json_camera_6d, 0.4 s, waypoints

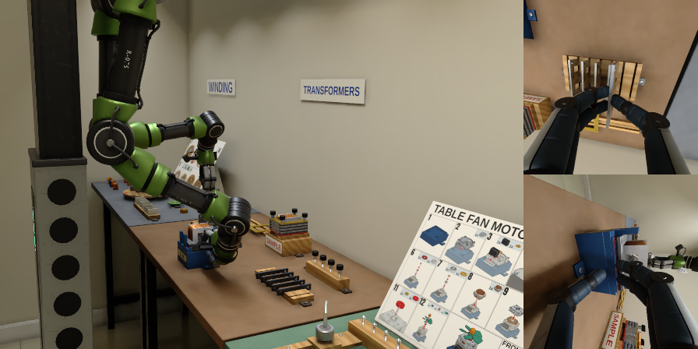R -150 208 1441, -43 15 89, -12 -99 11, 13, tips 0 -15 146, 12 15 147, -12 15 147. L -194 53 1805, 4 100 5, -44 -3 90, 0, tips 0 7 143, 12 -8 146, -12 -7 146. Base. Camera 1340, 2 -98 -17
{"right": {"position": [-0.150, 0.208, 1.441], "rotation": [-0.896, 0.060, -0.441, -0.121, -0.986, 0.113], "gripper": 0.013, "thumb": [0.000, -0.015, 0.146], "index": [0.012, 0.015, 0.147], "middle": [-0.012, 0.015, 0.147]}, "left": {"position": [-0.194, 0.053, 1.805], "rotation": [-0.897, 0.060, -0.438, -0.440, -0.029, 0.897], "gripper": 0.000, "thumb": [0.000, 0.007, 0.143], "index": [0.012, -0.008, 0.146], "middle": [-0.012, -0.007, 0.146]}, "base": [0.000, 0.000, 0.000]}

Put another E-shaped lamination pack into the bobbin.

{"right": {"position": [-0.100, 0.193, 1.390], "rotation": [-0.692, 0.117, -0.712, -0.392, -0.890, 0.235], "gripper": 0.066, "thumb": [0.000, -0.045, 0.146], "index": [0.012, 0.044, 0.147], "middle": [-0.012, 0.043, 0.147]}, "left": {"position": [-0.220, 0.082, 1.716], "rotation": [-0.898, 0.061, -0.435, -0.294, 0.653, 0.698], "gripper": 0.000, "thumb": [0.000, -0.019, 0.127], "index": [0.012, 0.018, 0.131], "middle": [-0.012, 0.018, 0.131]}, "base": [0.000, 0.000, 0.000]}
